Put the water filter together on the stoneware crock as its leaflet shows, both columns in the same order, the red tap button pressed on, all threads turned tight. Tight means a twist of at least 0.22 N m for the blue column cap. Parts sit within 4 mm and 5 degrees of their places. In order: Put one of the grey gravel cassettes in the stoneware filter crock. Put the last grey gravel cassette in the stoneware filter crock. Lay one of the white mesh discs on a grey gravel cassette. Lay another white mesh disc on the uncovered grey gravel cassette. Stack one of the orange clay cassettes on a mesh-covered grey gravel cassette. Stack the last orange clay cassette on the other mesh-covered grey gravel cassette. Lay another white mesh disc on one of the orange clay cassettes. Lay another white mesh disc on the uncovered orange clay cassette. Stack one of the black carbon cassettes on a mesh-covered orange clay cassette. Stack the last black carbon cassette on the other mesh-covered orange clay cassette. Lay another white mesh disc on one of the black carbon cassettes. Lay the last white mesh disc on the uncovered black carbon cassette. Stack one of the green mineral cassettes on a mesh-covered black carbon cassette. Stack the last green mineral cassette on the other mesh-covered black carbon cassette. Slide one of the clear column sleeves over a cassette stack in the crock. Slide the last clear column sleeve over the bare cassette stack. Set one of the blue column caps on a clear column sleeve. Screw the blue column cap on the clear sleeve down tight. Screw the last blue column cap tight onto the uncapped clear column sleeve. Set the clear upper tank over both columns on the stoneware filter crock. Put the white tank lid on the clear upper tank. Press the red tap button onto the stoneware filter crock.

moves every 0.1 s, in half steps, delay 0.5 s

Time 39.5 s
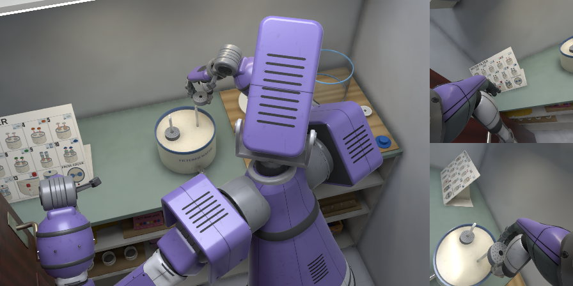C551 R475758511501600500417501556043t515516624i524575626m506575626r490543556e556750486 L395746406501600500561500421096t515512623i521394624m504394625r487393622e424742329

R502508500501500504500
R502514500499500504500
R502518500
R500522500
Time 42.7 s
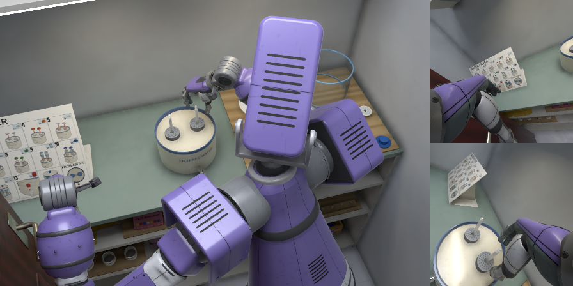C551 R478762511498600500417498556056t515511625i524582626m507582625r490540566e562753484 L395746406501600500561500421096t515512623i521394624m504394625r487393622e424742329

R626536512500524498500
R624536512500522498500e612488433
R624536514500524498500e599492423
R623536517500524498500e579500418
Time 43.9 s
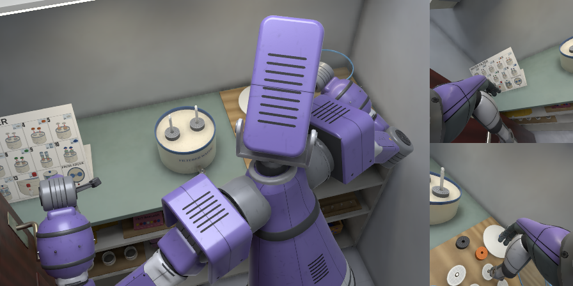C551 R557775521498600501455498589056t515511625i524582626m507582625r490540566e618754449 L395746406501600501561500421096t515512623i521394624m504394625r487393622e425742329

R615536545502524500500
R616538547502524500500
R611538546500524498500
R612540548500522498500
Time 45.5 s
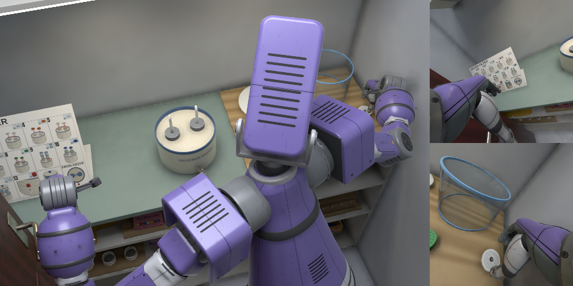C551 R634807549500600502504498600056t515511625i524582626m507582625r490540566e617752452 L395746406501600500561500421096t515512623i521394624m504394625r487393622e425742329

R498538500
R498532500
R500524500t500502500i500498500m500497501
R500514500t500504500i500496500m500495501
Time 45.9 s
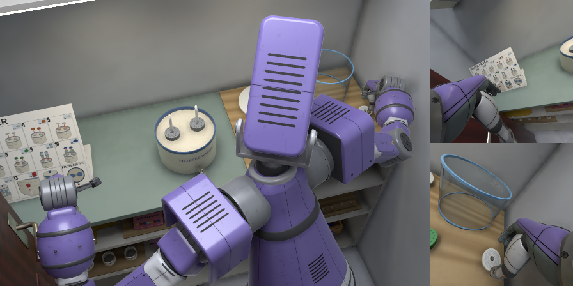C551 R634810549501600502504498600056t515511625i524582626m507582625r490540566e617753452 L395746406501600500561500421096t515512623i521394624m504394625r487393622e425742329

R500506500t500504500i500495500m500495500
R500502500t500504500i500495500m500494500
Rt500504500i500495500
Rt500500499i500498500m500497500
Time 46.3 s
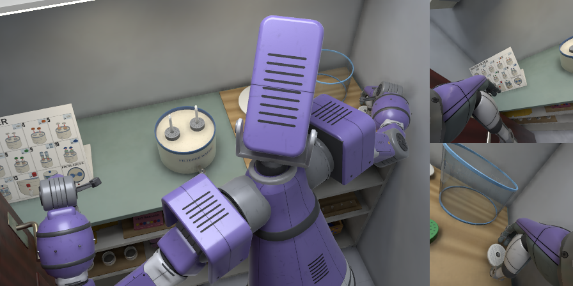C551 R634816549500600502504498600055t515512625i524582626m507582625r490540566e614755454 L395746406501600500561500421096t515512623i521394624m504394625r487393622e425742329

Rt501504499i499497499m500499499
R500498500t501508499i499496499m500498499r500500497
R500484500i499497499
R500464498t500508499i500496499m500497499r500500497
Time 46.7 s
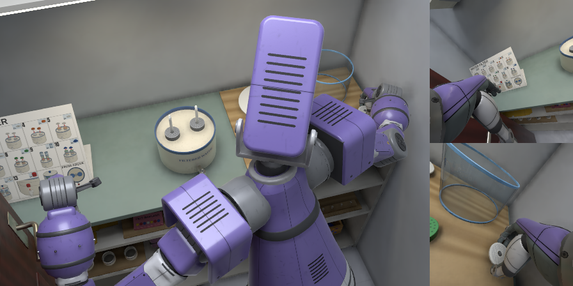C551 R633817549501600502504498600046t515515625i524577626m506575626r490540566e614755454 L395746406501600500561500421096t515512623i521394624m504394625r487393622e425742329

R491434496500498500500r500500497
R475412489498494500500i500495500
R448410479498488500500r500500497
R420420467500484500500
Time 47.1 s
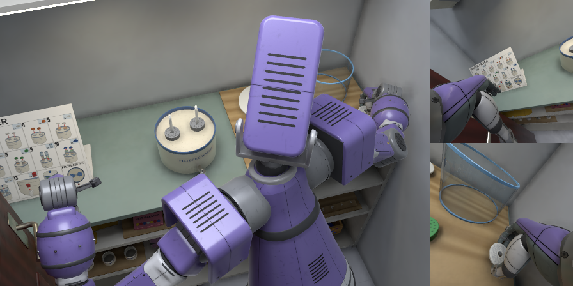C551 R633816549500600502504498600045t515516624i524576625m506575625r490540563e614755454 L395746406501600500561500421096t515512623i521394624m504394625r487393622e425742329

R400442458500480500500
R388458452499478502500i499496499r500501498
R384470453499476502500
R384472453499476502500
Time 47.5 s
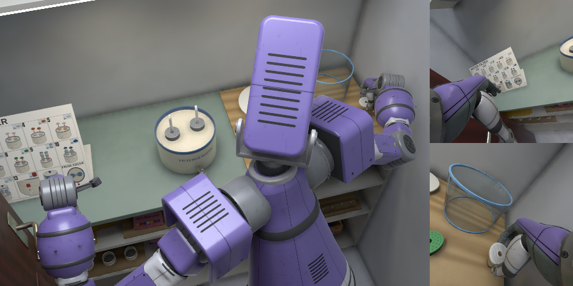C551 R628799547501600502499498600044t515516624i524576626m507575625r490540560e620752448 L395746406501600500561500421096t515512623i521394624m504394625r487393622e425742329

R384472451499476502500r500501499
R382472452498476500500
R380472454498476500500
R379470456499476502500
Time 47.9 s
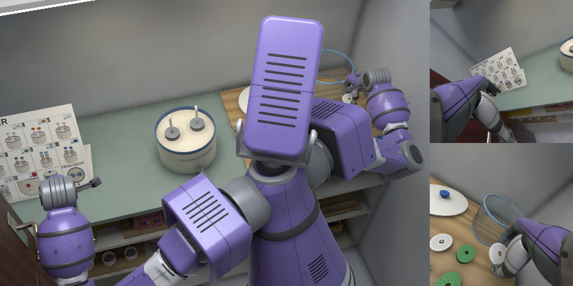C551 R605789537501600503484497599044t515516624i524576625m507575625r490541558e621754440 L395746406501600500561500421096t515512623i521394624m504394625r487393622e425742329

R382470460499476502500
R380470462499476502500
R378472463499476502500
R381472466498476500500
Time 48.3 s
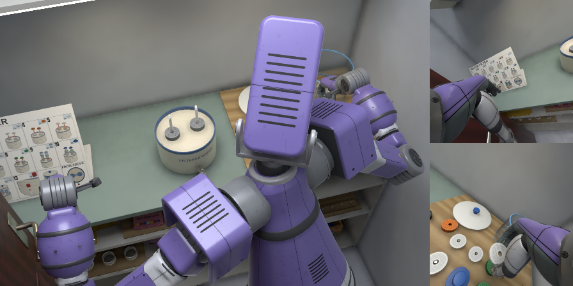C551 R580782527501600502467498594044t515516624i524576625m507575625r490542557e621755439 L395746406501600500561500421096t515512623i521394624m504394625r487393622e425742329

R380470468500476500500
R379470473500476502500
R377470475499476502500e435494583
R378468477499476502500e413508578
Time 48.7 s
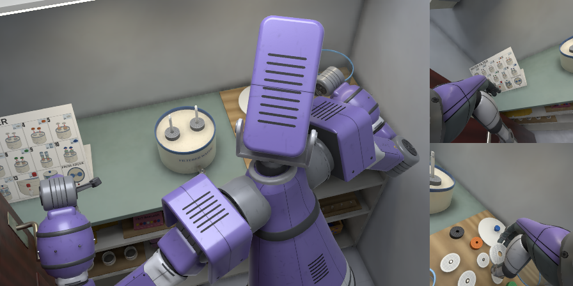C551 R554776518500600502451498587044t515516624i524576625m507575625r490542557e618754449 L395746406501600500561500421096t515512623i521394624m504394625r487393622e425742329

R374468480500476502500e395518570
R377470482500476502500e384520558
R375468484500476502500
R375470484499476502500
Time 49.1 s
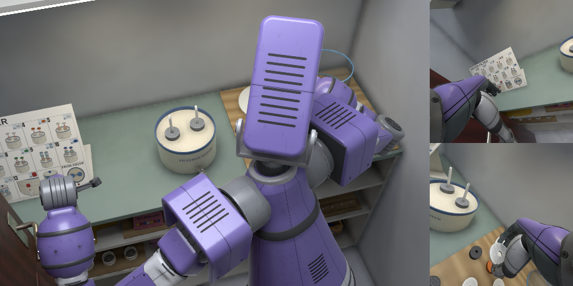C551 R528770512500600502437499578044t515516624i524576625m507575625r490542557e608750466 L395746406500600500561500421096t515512623i521394624m504394625r487393622e425742329

R377470485500476502500
R375470484500476502500
R375476484500476502500
R379486485500476502500
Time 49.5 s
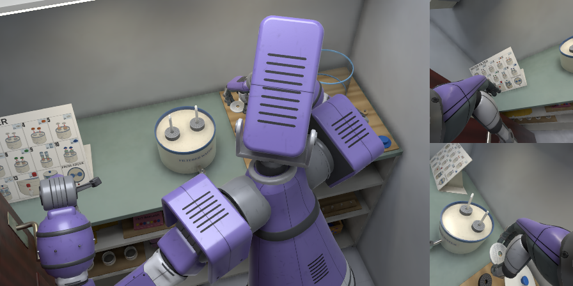C551 R505764508499600502426498567044t515516624i524576625m507575625r490542557e591753477 L395746406501600500561500421096t515512623i521394624m504394625r487393622e425742329

R390504485500476502500
R402522486500478502500
R436532490500484502500
R468530495500490502500
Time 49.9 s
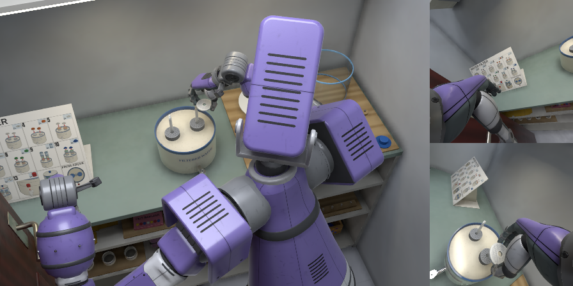C551 R474757504499600501414499550044t515516624i524576625m507575625r490542557e557751486 L395746406501600500561500421096t515512623i521394624m504394625r487393622e425742329

R487520499
hold
R500500500500500502500
hold
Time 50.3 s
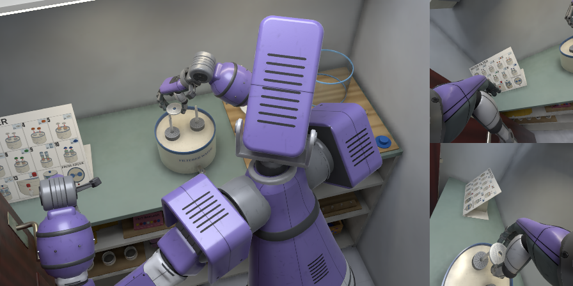C551 R454760501499600501407499536044t515516624i524576625m507575625r490542557e542749484 L395746406501600500561500421096t515512623i521394624m504394625r487393622e425742329

R502502500
R500508502
R499516502
R498522500
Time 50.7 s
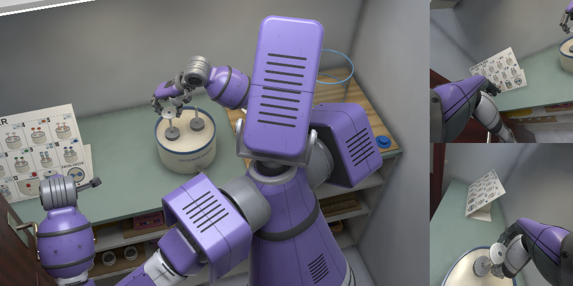C551 R452763501499600501406498534044t515516624i524576625m507575625r490542557e541749483 L395746406501600500561500421096t515512623i521394624m504394625r487393622e425742329

R500528498
R500544500
R500562502
R502570500
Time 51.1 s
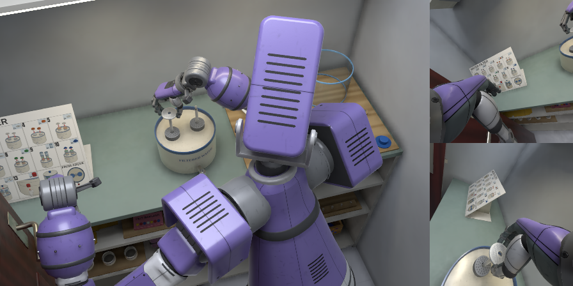C551 R452764501498600501406498534044t515516624i524576625m507575625r490542557e542750483 L395746406501600500561500421096t515512623i521394624m504394625r487393622e425742329

R500566500
R500554500
R500534500t501506500i500497500
R500518500t500502500i500499500m500499500
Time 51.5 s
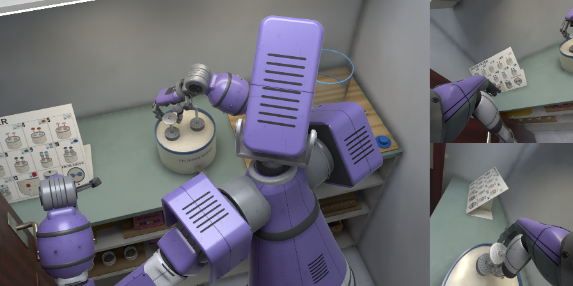C551 R452774501498600501406498534044t515516624i524576625m507575625r490542557e544754481 L395746406501600500561500421096t515512623i521394624m504394625r487393622e425742329

Rt500499500i500501500m500501500
R500502500t500499500i500501500m500502500
Rt500498500i500502500m500502500
Rt500498500i500503500m500503500
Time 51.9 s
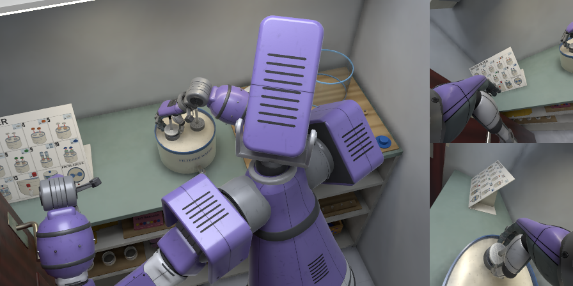C551 R452785501498600501406498534044t515516624i524576625m507575625r490542557e546758478 L395746406501600500561500421096t515512623i521394624m504394625r487393622e425742329

Rt500496500i500504500m500503500
Rt500498500m500504500r500499503
R500496500m500503500r500499505
R500482500i500502500m500503500r500498506
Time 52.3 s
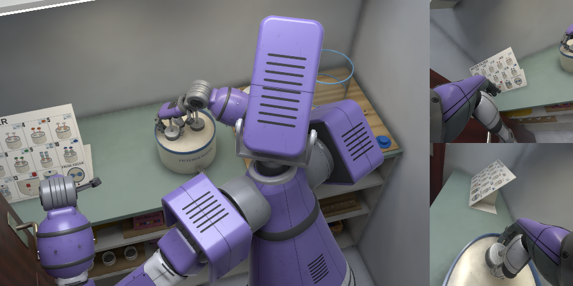C551 R452786501498600501406498534048t515514624i524578625m507577625r490542557e546759477 L395746406501600500561500421096t515512623i521394624m504394625r487393622e425742329

R500462500r500499506
R500428500
R504400501
R524390513500504500500
R547400526500508498500
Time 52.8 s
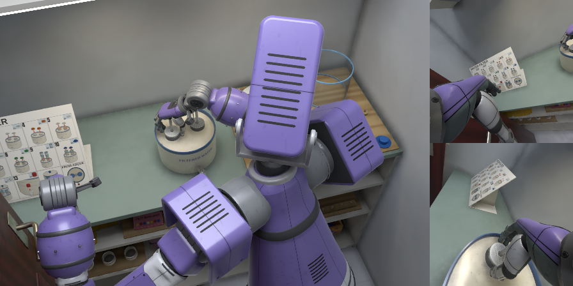C551 R452785501498600501406498534055t514511624i524581625m507581625r490541561e546758478 L395746406501600500561500421096t515512623i521394624m504394625r487393622e425742329

R577446541500514498500
R601496556498518500500
R613534560498520500500r500500501
R612548556500518500500
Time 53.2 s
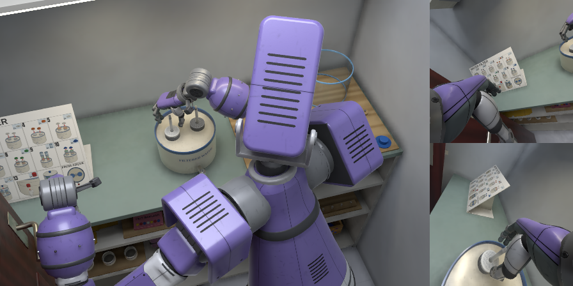C551 R453768502498600501406497535056t515511624i524582625m507582625r490540565e544751483 L395746406501600500561500421096t515512623i521394624m504394625r487393622e425742329

R608554551500518498500
R609554546500520498500
R614556539500520500500
R614554531500518500500
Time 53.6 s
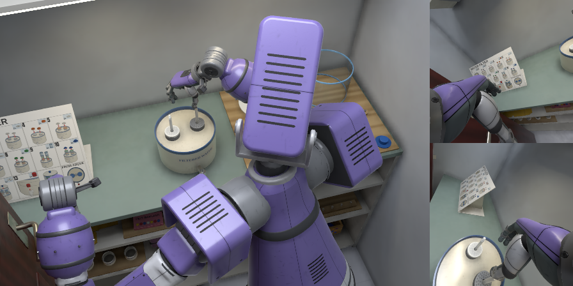C551 R471760512498600501411498545056t515511624i524582625m507582625r490540565e559751486 L395746406501600501561500421096t515512623i521394624m504394625r487393622e425742329

R617554524500518498500
R619554517500520498500
R622556513500520500500
R617554508500518500500
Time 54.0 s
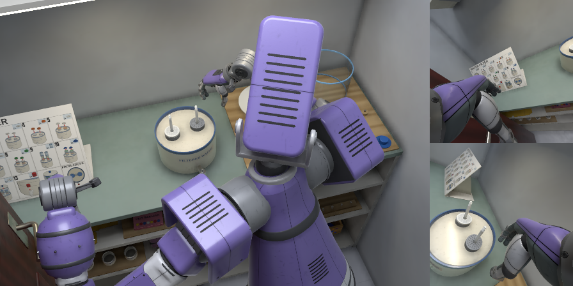C551 R495771522498600501418498557056t514511624i524582625m507582625r490540566e582754480 L395746406501600501561500421096t515512623i521394624m504394625r487393622e425742329

R620558505500518500500
R616562504500518498500
R604570505500514498500
R588572506500510498500
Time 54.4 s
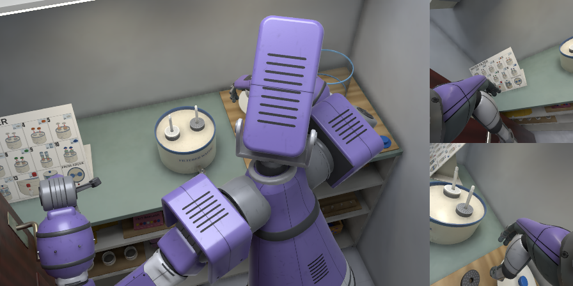C551 R521783527498600501427498568056t515511624i524582625m507582625r490540566e604751470 L395746406501600501561500421096t515512623i521394624m504394625r487393622e425742329

R561558506500506498500
R534540504
R513522501500502500500
hold
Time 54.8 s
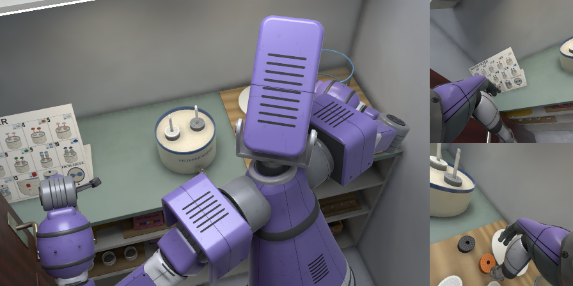C551 R546796528498600502437498577056t515511624i524582625m507582625r490540566e618747457 L395746406501600501561500421096t515512623i521394624m504394625r487393622e425742329

hold
hold
R500512502
R501524504
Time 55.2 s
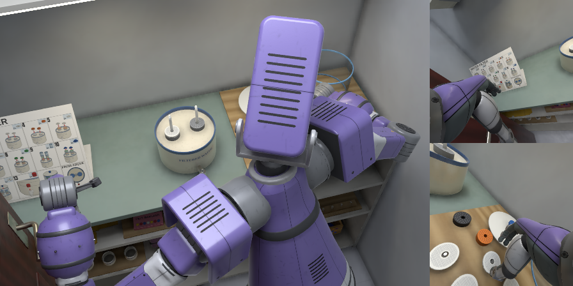C551 R557807529499600502439498580056t515511624i524582625m507582625r490540566e620748453 L395746406501600500561500421096t515512623i521394624m504394625r487393622e425742329

R501532504
R500536502
R500532500
R502524500t500503500i500497500m500497500
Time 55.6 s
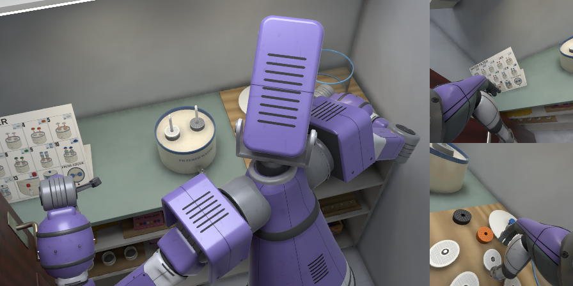C551 R557808530499600502440498580056t515511624i524582625m507582625r490540566e620749453 L395746406501600500561500421096t515512623i521394624m504394625r487393622e425742329

R500514500t500505500i500495500m500495500
R500508500i500495500
R500502500t500505500i500495500m500495500
Rt500504500i500495500m500495500
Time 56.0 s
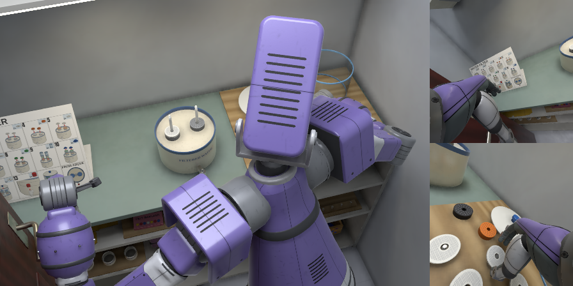C551 R558815530499600501440498580056t515511624i524582625m507582625r490540566e618752453 L395746406501600500561500421096t515512623i521394624m504394625r487393622e425742329

Rt501500500i500499500m499500500
Rt501505500i499499500m500499500r500500499
R500498500t501508499i499498499m500498499r500500497
R500484500t500507499
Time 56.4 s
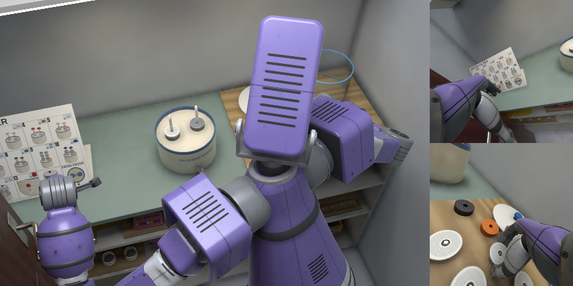C551 R558817530499600502440498580047t515515624i524578625m507578625r490540566e617753453 L395746406501600500561500421096t515512623i521394624m504394625r487393622e425742329

R496466499t500507499i500495499m500496499r500500497
R478446495500496498500i500495500r500500497
R457432490500494498500
R435428486500492500500r500500497
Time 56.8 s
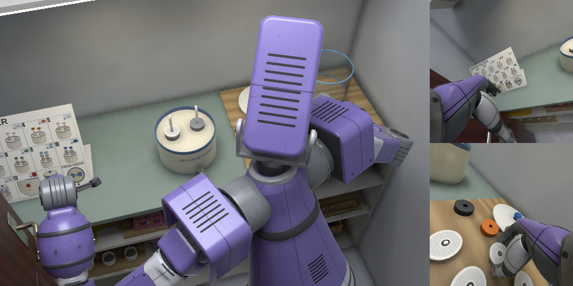C551 R558817530499600502440498580046t515516624i524577626m506577625r490540566e617753453 L395746406501600500561500421096t515512623i521394624m504394625r487393622e425742329

R420434482500490500500
R413440481498488500500
R413440481498488500500r500501498
R413438481500488500500
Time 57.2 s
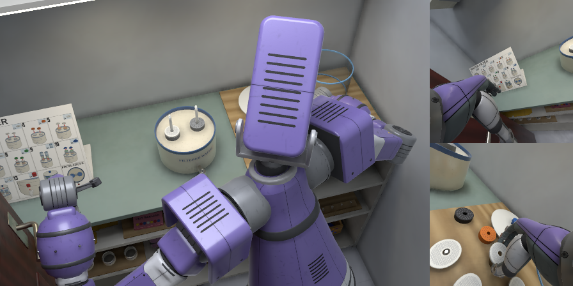C551 R553806529499600502438498578044t515517624i524576625m506576625r490540561e618749455 L395746406501600500561500421096t515512623i521394624m504394625r487393622e425742329

R415440481500488502500
R415440481500488502500r500501499
R415440481498488500500
R413438481498488500500
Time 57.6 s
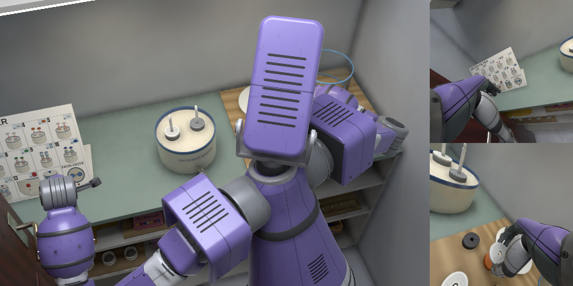C551 R535792525499600501432499573044t515517624i524576626m507576625r490540559e613749463 L395746406501600500561500421096t515512623i521394624m504394625r487393622e425742329

R413438481500488502500
R415440481500488502500
R413438479500488500500
R411442480500488500500
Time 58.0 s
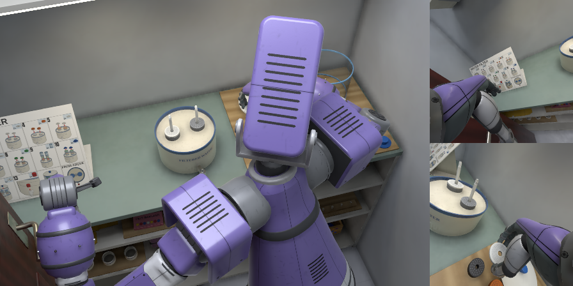C551 R517779521499600501426498567044t515517624i524576626m507576625r490542557e600751473 L395746406501600500561500421096t515512623i521394624m504394625r487393622e425742329

R412452482500490502500
R411472480500490502500
R413492479500490500500
R437512486500494500500
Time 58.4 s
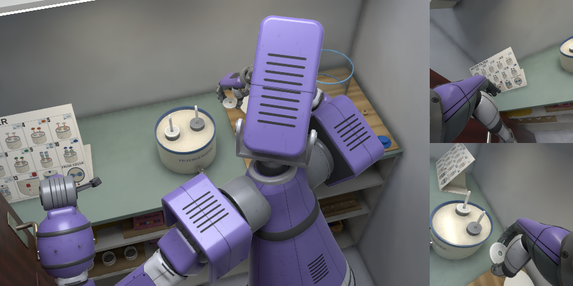C551 R498766516499600501420498560044t515517624i524576626m507576625r490542557e582752482 L395746406501600500561500421096t515512623i521394624m504394625r487393622e425742329

R465522492
R489516496
R498506499
hold
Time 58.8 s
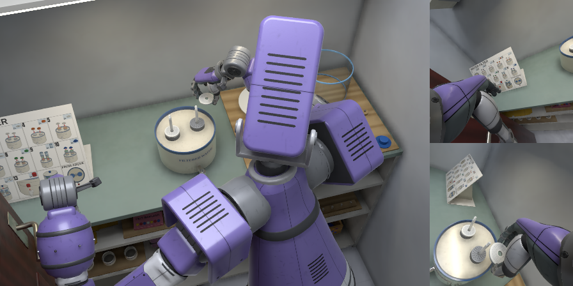C551 R478759512499600501416498554044t515517624i524576626m507576625r490542557e562750486 L395746406501600500561500421096t515512623i521394624m504394625r487393622e425742329

hold
R500508502
R500518502
R500522502
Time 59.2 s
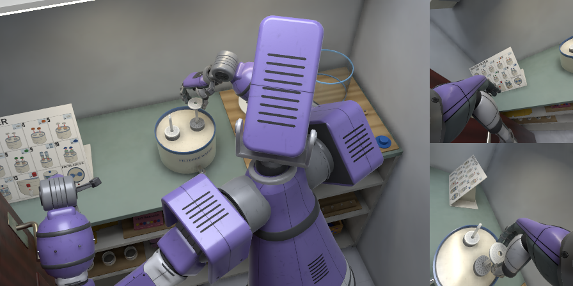C551 R474762511498600501415498553044t515517624i524576626m507576625r490542557e559751486 L395746406501600500561500421096t515512623i521394624m504394625r487393622e425742329

R500526502
R500544500
R500562498
R500568500
R500568500
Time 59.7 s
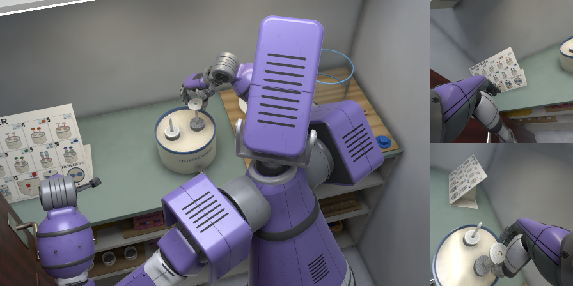C551 R474765511498600501415498553044t515517624i524576626m507576625r490542557e560753485 L395746406501600500561500421096t515512623i521394624m504394625r487393622e425742329

R500554500
R500534500t500506500i500497500m500497500
R500518500500500500500t500502500i500499500m500499500
Rt500499500i500501500m500501500
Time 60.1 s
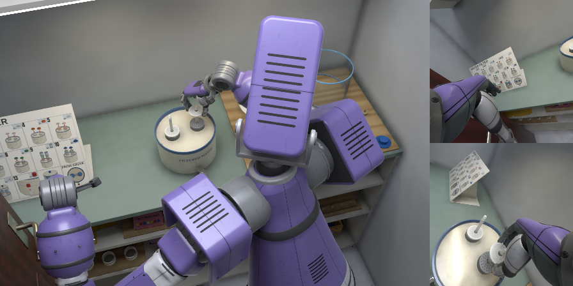C551 R474775511498600501415498553044t515517624i524576626m507576625r490542557e563757481 L395746406501600500561500421096t515512623i521394624m504394625r487393622e425742329

Rt500499500i500502500m500502500
Rt500498500i500502500m500502500
Rt500498500i500503500m500503500
Rt500496500i500504500m500504500
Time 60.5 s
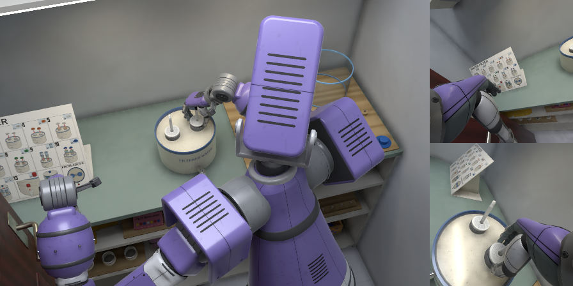C551 R474785511499600501415498553045t515516624i524576626m507576625r490542557e564760479 L395746406501600500561500421096t515512623i521394624m504394625r487393622e425742329

hold
R500498500t500498500r500499504
R500484500i500501500m500501500r500499505
R503466503r500498506
